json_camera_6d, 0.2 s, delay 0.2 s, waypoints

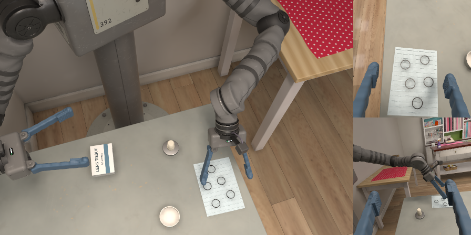R -239 45 840, 92 -30 26, 39 82 -42, 124. L 146 175 1048, 5 88 47, -99 11 -10, 124. Camera 1877, 3 -47 -88
{"right": {"position": [-0.239, 0.045, 0.840], "rotation": [0.094, -0.484, -0.870, 0.388, 0.823, -0.416], "gripper": 0.124}, "left": {"position": [0.146, 0.175, 1.048], "rotation": [0.140, 0.464, -0.875, -0.989, 0.114, -0.098], "gripper": 0.124}}

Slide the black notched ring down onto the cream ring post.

{"right": {"position": [-0.239, 0.045, 0.840], "rotation": [0.093, -0.484, -0.870, 0.386, 0.823, -0.416], "gripper": 0.124}, "left": {"position": [0.139, 0.190, 1.053], "rotation": [0.157, 0.493, -0.856, -0.985, 0.137, -0.101], "gripper": 0.124}}
